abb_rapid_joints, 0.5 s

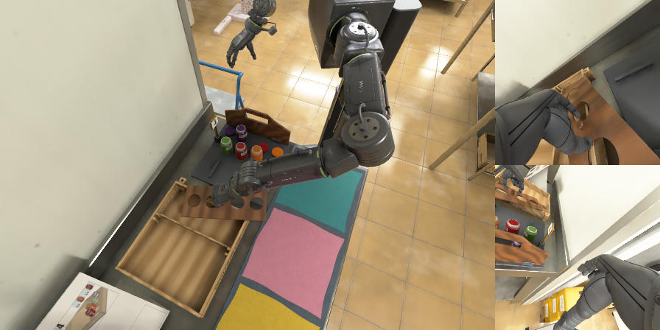R joints 137 12 -139 140 45 -43 124, 378 -29 222, 0 0 -100, 92 39 0, 81, tips 13 -10 103, 18 89 104, 3 90 105, -11 90 102, -24 88 86. L joints 88 86 -118 93 86 -23 3, 467 487 84, -1 0 -100, -99 11 1, 23, tips 13 -14 104, 13 -63 106, 5 -37 62, -8 -33 56, -18 -33 50. Torso joints 845. Base. Camera 381 839 857, 0 -53 -85, -100 5 -3
T_ROB_R: MoveAbsJ [137.0,12.5,-138.9,140.3,45.0,-43.4,123.8], vmax, fine, tool0;
T_ROB_R: g_MoveTo 80.6;
T_ROB_R: Set_thumb [12.5,-10.4,103.3];
T_ROB_R: Set_index [17.7,89.0,104.3];
T_ROB_R: Set_middle [3.3,89.6,105.3];
T_ROB_R: Set_ring [-10.5,89.9,102.2];
T_ROB_R: Set_little [-23.7,87.9,85.8];
T_ROB_L: MoveAbsJ [87.9,85.8,-118.0,93.0,86.0,-23.2,2.9], vmax, fine, tool0;
T_ROB_L: g_MoveTo 23.3;
T_ROB_L: Set_thumb [12.8,-13.9,104.5];
T_ROB_L: Set_index [13.0,-63.0,105.6];
T_ROB_L: Set_middle [5.1,-36.6,62.4];
T_ROB_L: Set_ring [-8.2,-33.5,55.5];
T_ROB_L: Set_little [-17.9,-32.8,50.5];
Set_torso [844.6];
Set_base [0.0,0.0,0.0];

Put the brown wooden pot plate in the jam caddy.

T_ROB_L: MoveAbsJ [86.4,84.8,-118.5,92.0,86.0,-21.1,3.3], vmax, fine, tool0;
T_ROB_L: g_MoveTo 19.6;
T_ROB_L: Set_thumb [11.9,-16.9,104.4];
T_ROB_L: Set_index [13.1,-61.5,105.6];
T_ROB_L: Set_middle [5.1,-36.6,63.2];
T_ROB_L: Set_ring [-8.2,-34.5,55.5];
T_ROB_L: Set_little [-17.5,-33.4,50.2];
